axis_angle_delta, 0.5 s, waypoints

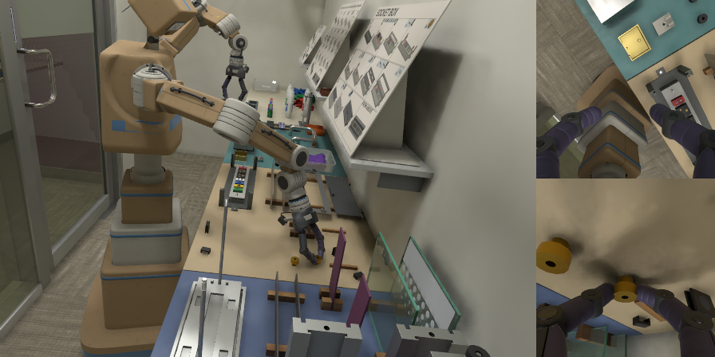R 488 -546 20, 33 -41 -85, 77 64 -1, 16, tips 0 -17 145, 0 16 146. L 346 235 283, 0 0 -100, 71 -70 0, 45, tips 0 31 146, 0 -31 146. Base. Camera 76 -1330 627, 26 88 -40, 96 -24 12

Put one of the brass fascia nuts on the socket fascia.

right position: -1.7 1.4 3.7; gripper: 0.2; thumb: 0.0 1.7 -0.7; index: 0.0 -2.4 -1.1
left position: 0.0 0.0 0.0; rotation: -0.40 -0.29 0.87 0.9; gripper: 4.5; thumb: 0.0 0.0 0.0; index: 0.0 0.0 0.0
base: 0.0 0.0 0.0
